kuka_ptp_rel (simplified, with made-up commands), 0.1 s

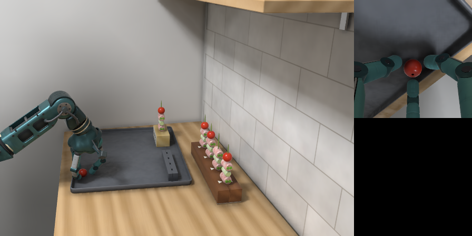R joints -12 -12 133 3 -86 -163, 321 95 27, -13 21 -97, -99 -3 13, 36, tips 0 -26 152, 23 13 153, -23 13 152. Torso joints 722. Base. Camera 355 -980 587, 22 91 -35, 97 -24 1

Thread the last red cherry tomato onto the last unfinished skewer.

PTP_REL {A1 -0.24, A2 -0.14, A3 -0.23, A4 -0.14, A5 0.39, A6 0.19}
GRIP(16.0)
SET_thumb({thumb_x 0.0, thumb_y 4.3, thumb_z -0.8})
SET_index({index_x -3.4, index_y -2.2, index_z 0.0})
SET_middle({middle_x 4.0, middle_y -2.0, middle_z -0.8})
